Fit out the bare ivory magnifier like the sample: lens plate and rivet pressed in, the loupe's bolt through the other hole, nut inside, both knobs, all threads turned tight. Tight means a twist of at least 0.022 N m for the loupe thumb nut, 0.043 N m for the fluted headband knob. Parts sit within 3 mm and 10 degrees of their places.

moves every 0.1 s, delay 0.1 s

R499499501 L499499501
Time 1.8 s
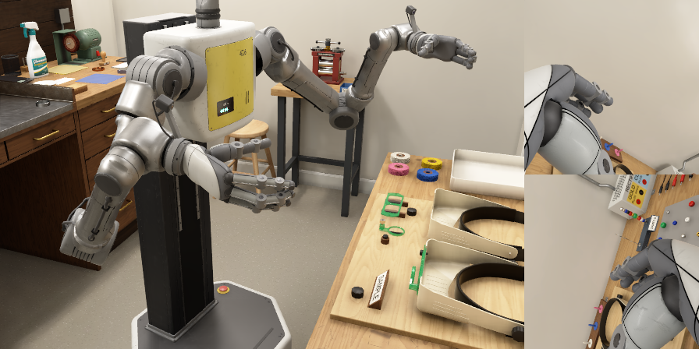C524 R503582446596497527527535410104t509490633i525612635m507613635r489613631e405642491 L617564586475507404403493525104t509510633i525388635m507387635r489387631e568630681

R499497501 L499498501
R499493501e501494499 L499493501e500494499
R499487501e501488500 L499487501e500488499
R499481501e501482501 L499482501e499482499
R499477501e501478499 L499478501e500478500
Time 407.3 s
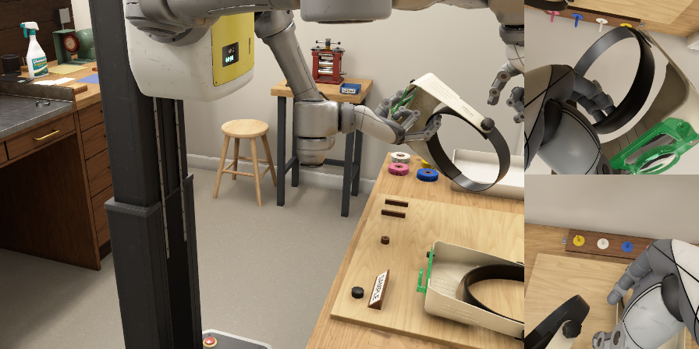C524 R606564470483580557579546459021t514525634i517577635m507547580r489543571e518508401 L582579517583458537445447564066t512491634i526410635m507407636r489453560e536610591

R496486484503466467500e467521475 L497507501466499502500t505453489i498525496
R484499485499469473500 L496508499460497504500t505453489
R470515487494474481500 L496509497457496507500t505453489
R458528488490478487500 L495510496455495509500t505453489e477508482
R452534488487480490500 L495511495455494509500t505453489e477507483
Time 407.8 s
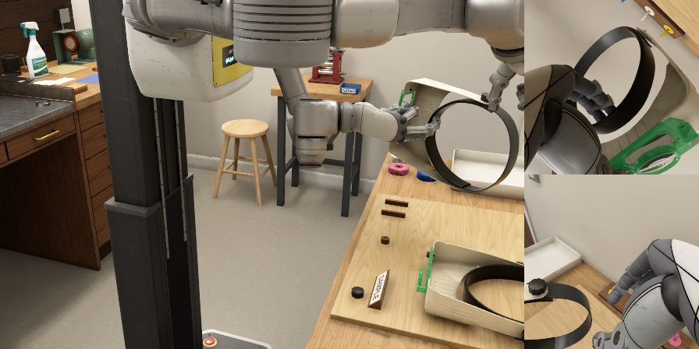C524 R601563461494587549599499513021t514525634i517577635m507547580r489543571e501516388 L581585517583493556444489582066t512491634i526410635m507407636r489453560e527614587

R449538489486482492500 L495511494456494509500t505453489e475506485
R449539490485482492500 L495513493456494509500t505453489e473506487
R448540489485482492500 L495514492455494509500t505453489e472506490
R448539489485482492500 L495515491455494509500t505453489e471505493
R448539489485482493500 L495515489456494509500t505453489e482503499
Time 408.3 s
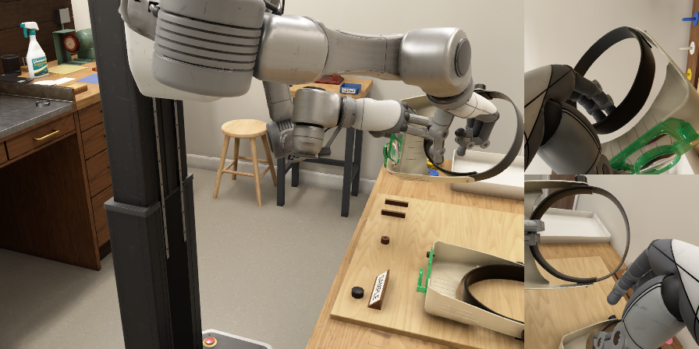C524 R575582453498597524588491547021t514525634i517577635m507547580r489543571e482520381 L579594512572551546432539562066t512491634i526410635m507407636r489453560e513618580

R448539490485482493500 L494515489456494509500t505453489e491502505
R449540489485482493500 L495515489455494509500t505453489e499501512
R449540490485482492500 L495516488455494509500t505453489e505500517
R457544492488485494500 L495515487455494509500t505453489e501500518
R468549494491489496500 L495514487456494509500t505453489e499500519
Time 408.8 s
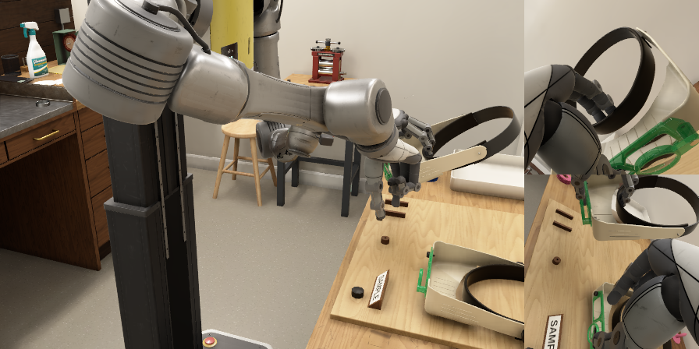C524 R549603446509600497567496574021t514525634i517577635m507547580r489543571e463525377 L576604504558582498419557513066t512491634i526410635m507407636r489453560e508619583

R483549497495494498500 L496512489463495508500t505453489e494501515
R493545500 L497509492472497506500t505453489e490501510
R499534501 L498506496481498504500t505453489e492501506
R500524501 L498503498487498502500t505453489e500500505
R499516501 L498501499493499501500t505453489
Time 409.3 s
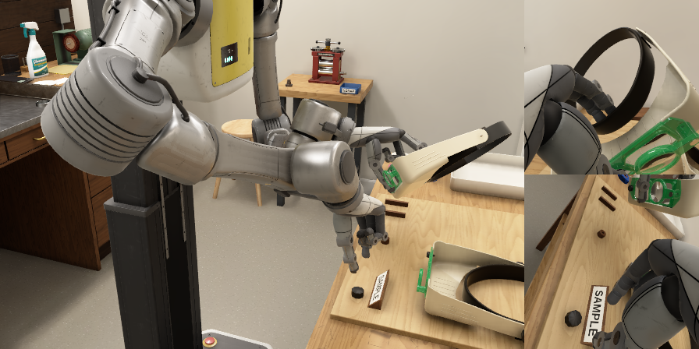C524 R541627444514599490559500581021t514525634i517577635m507547580r489543571e458539379 L574610496549575454413542476066t512491634i526410635m507407636r489453560e504619590

R499511502 Lt505453489
R499506501 Lt505453489
Lt505453489
R500499502 Lt505453489
Lt505453489
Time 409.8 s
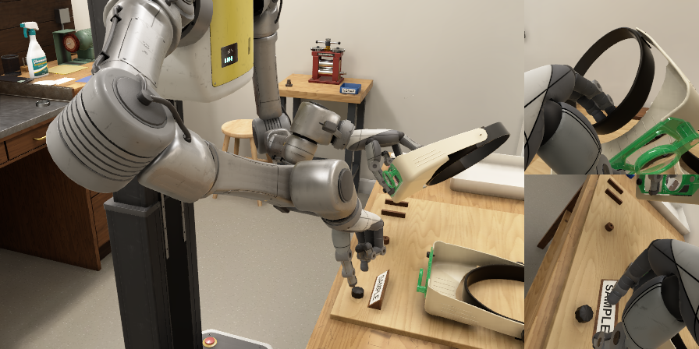C524 R541632443514599490559500581021t514525634i517577635m507547580r489543571e458543380 L573610495548572450412539472066t512491634i526410635m507407636r489453560e505619591

Lt505453489
Lt505453489
Lt505453489
R500498502 Lt505453489
Lt505453489
Lt505453489
R500499502 Lt505453489
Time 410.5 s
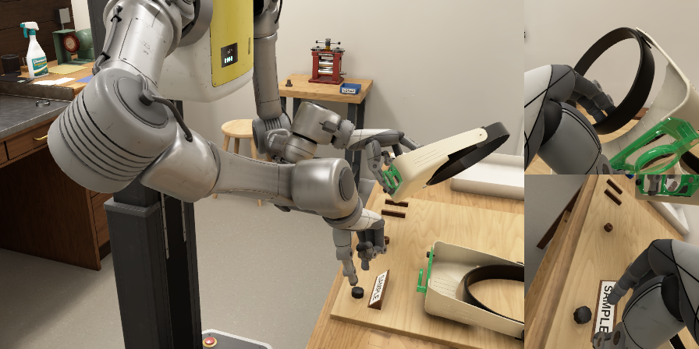C524 R541632444514599490559500581021t514525634i517577635m507547580r489543571e459544380 L573610495548572451412540472066t512491634i526410635m507407636r489453560e505619591

Lt505453489
Lt505453489
Lt505453489
Lt505453489
Lt505453489
Lt504453489
Lt504453489
Lt504453489
Lt504453489
Lt504453489
Lt504453489
Lt504453489
Lt504453489
Lt504453489
Lt504453489
Lt504453489
Lt504453489
Lt504453489
Lt504453489
Lt504453489
Lt504453489
Lt504453489
Lt504453489
Lt504453489
Lt504453489
Lt504453489
Lt504453489
Lt504453489
Lt504453489
Lt504453489
Lt504453489
Lt504453489
R499501502t500501500 Lt504453489
R500506504t500503500i500499500 Lt504453489
R501513507t500501500i500502500 Lt504453489
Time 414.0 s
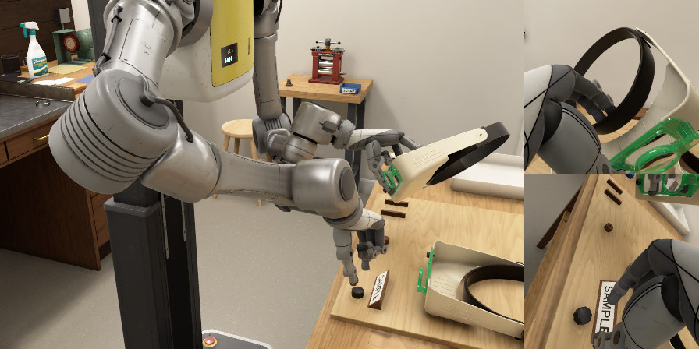C524 R541633444514599490559500581020t514525634i517577635m507547580r489543571e459544380 L573610495548572451412540472066t512491634i526410635m507407636r489453560e505619591

R501519509499501499500i500501500 Lt503453489
R501521509t500505499i500495500m500500499r500500499 Lt503453489i499525496
R500518506t501511497i501489498m500500496r500500497 Lt503453489
R500513504t500499500i500501500m500499500r500500499 Lt503453489
R500509502i499503501m500500502r500500501 Lt503453489i498525496
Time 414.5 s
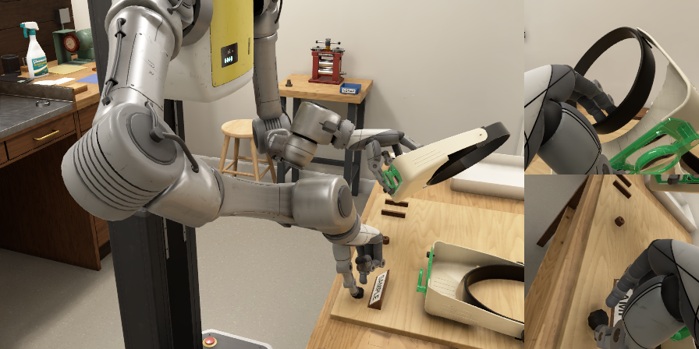C524 R542642447514598490559500580009t516533633i517570634m507547578r489543569e460554382 L573610495548572451412540472066t512491634i527410635m507407636r489453560e505619591

R499506501m500500502 Lt503453489
Lt503453489
Lt503453489
Rt500501500i500499500 Lt504453489
Rt501504500i500495500 Lt504453489
Lt504453489
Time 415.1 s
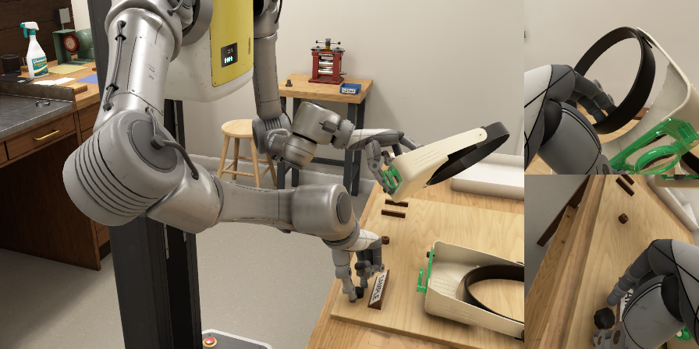C524 R542644448514598490559500580018t515527634i516576636m507547580r489543571e460556383 L573610495548572450412540472066t512491634i527410635m507407636r489453560e505619591

Rt500504501i500494500 Lt504453489
Rt501503500i501492499 Lt504453489
Rt501504500i501492499 Lt504453489
Rt501505500i501492499 Lt504453489
Ri501493500 Lt504453489
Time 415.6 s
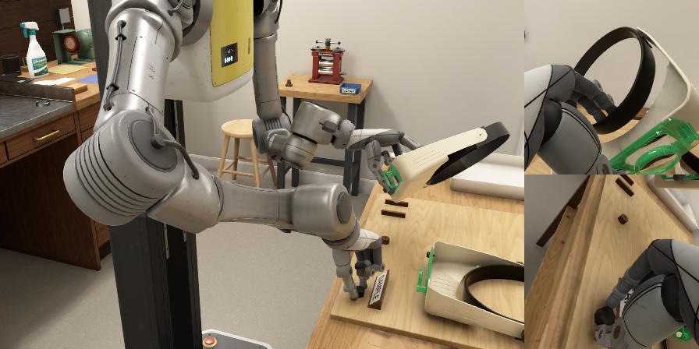C524 R542644448515598490559499580010t516533634i516571636m507547580r489543571e460556383 L573610496548572450412540472066t512491634i527410635m507407636r489453560e505619591

Rt500501500i500496499 Lt504453489
Rt500505498i501491497m500500499r500500499 Lt504453489
Rt501511496i502486495m500500496r500500497 Lt504453489
Rt501514495i502485495 Lt504453489
Rt501514496m500500497r500500497 Lt504453489
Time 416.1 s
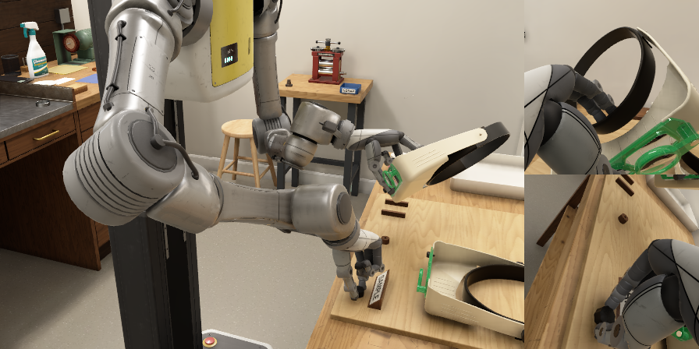C524 R542644448514598490559500580007t516534634i516568635m507547579r489543570e460556383 L573610495548572451412540472066t512491634i527410635m507407636r489453560e505619591

Rt501514496i502486496m500500497r500500497 Lt504453489
Rt501514496m500500497r500500497 Lt504453489
Rt501514496m500500497r500500497 Lt504453489
Rt501514496m500500497r500501497 Lt504453489
Rt501514496m500500497r500501497 Lt504453489
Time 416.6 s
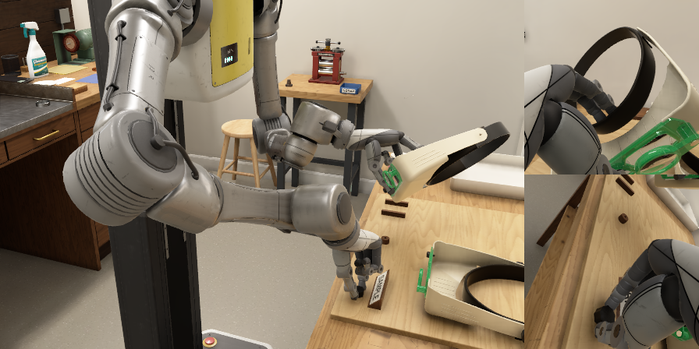C524 R542644447514598490559500580006t516535634i516568635m507547573r489543565e460556383 L573610495548572450412540472066t512491634i527410635m507407636r489453560e505619591

Rt501514496m500500497 Lt504453489
Rt501514496m500500497r500501498 Lt504453489
Rt501514496m500501498 Lt504453489
Rt501514496m500501498r500501499 Lt504453489
Rt501514496r500502499 Lt504453489
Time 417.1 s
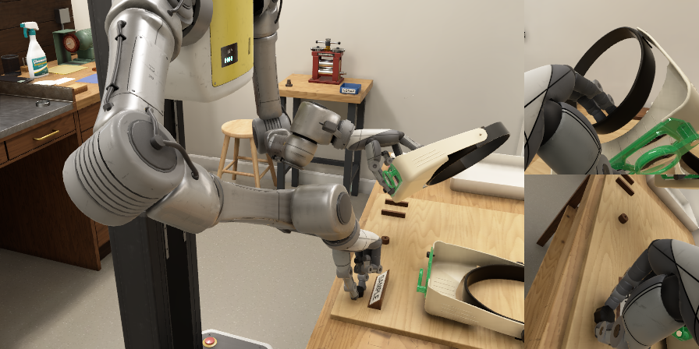C524 R542644447514598490559500580007t516535634i516568635m507548568r489546561e460556383 L573610495548572451412540472066t512491634i527410635m507407636r489453560e505619591

Rt501514496 Lt504453489i497525496
Rt501514496 Lt504453489
Rt501514496 Lt504453489
Rt501514496 Lt504453489
Rt501514496 Lt504453489
Rt501514496 Lt504453489
R499496501t501514496 Lt504453489
R499490501t501514496 Lt504453489
R500480501t500513496 Lt504453489
